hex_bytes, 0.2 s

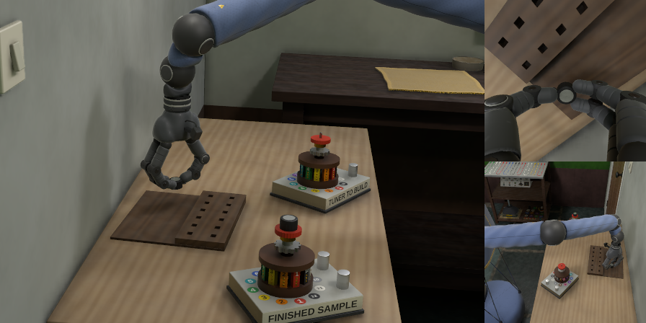R -126 667 1710, 0 100 0, -82 0 -58, 20, tips 0 -22 158, 15 20 161, -15 20 160. Base. Camera 718, 1 33 94, 100 -4 0

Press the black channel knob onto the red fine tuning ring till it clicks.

8B96056877FD8007E1F72800800800800800800800800800800800800
